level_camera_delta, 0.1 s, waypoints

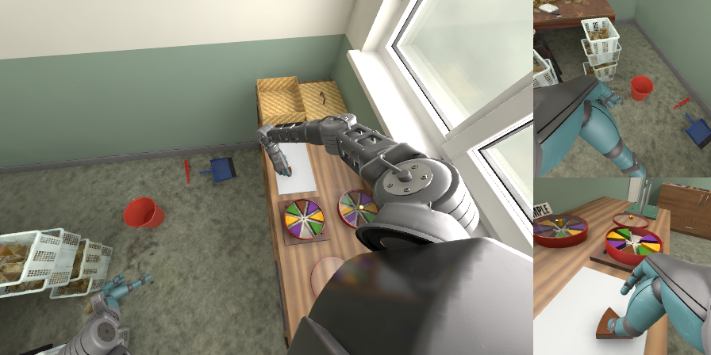R 107 837 442, 42 90 8, 16 1 -99, 27, tips 15 18 124, 15 76 125, 7 43 74, -10 41 66. L -424 679 -33, 23 81 55, 96 -29 3, 96, tips 15 12 123, 21 -106 124, 4 -106 125, -13 -107 122. Base. Camera 910, 0 90 43, 100 0 0

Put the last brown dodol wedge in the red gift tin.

R498508517500507502499t500500500i500500500m500500500r500500500 L500500500 B500500500
